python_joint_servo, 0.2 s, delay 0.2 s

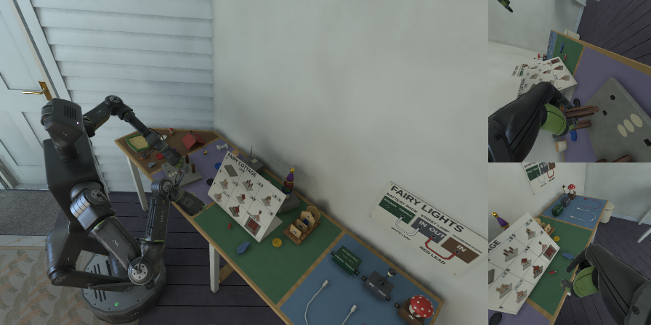R joints 41 64 -15 134 53 -108 119, 448 -325 1122, 46 41 -79, 42 -88 -21, 8, tips 15 30 125, 16 63 125, 6 44 74, -10 40 66, -22 39 60. L joints 83 52 -107 114 44 -26 -6, 499 111 923, 55 5 -84, -13 99 -3, 6, tips 16 -31 124, 16 -58 126, 6 -45 62, -10 -43 56, -22 -42 51. Torso joints 464. Base. Camera 188 -1025 2102, 39 60 -70, 87 -49 7
right.servo_j([0.713, 1.109, -0.257, 2.331, 0.924, -1.878, 2.078])
right.gripper.move(0.008)
right.move_thumb(0.015, 0.030, 0.125)
right.move_index(0.016, 0.063, 0.125)
right.move_middle(0.006, 0.044, 0.074)
right.move_ring(-0.010, 0.040, 0.066)
right.move_little(-0.022, 0.039, 0.060)
left.servo_j([1.451, 0.899, -1.875, 1.984, 0.775, -0.456, -0.096])
left.gripper.move(0.006)
left.move_thumb(0.016, -0.031, 0.124)
left.move_index(0.016, -0.058, 0.126)
left.move_middle(0.006, -0.045, 0.062)
left.move_ring(-0.010, -0.043, 0.056)
left.move_little(-0.022, -0.042, 0.051)
torso.move(0.464)
base.move(0.000, 0.000, 0.000)

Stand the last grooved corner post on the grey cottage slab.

right.move_thumb(0.015, 0.030, 0.124)
right.move_little(-0.022, 0.039, 0.059)
left.servo_j([1.381, 0.908, -1.854, 2.030, 0.588, -0.497, -0.106])
left.gripper.move(0.000)
left.move_thumb(0.017, -0.039, 0.122)
left.move_index(0.017, -0.048, 0.122)
left.move_ring(-0.011, -0.043, 0.056)
left.move_little(-0.021, -0.041, 0.051)
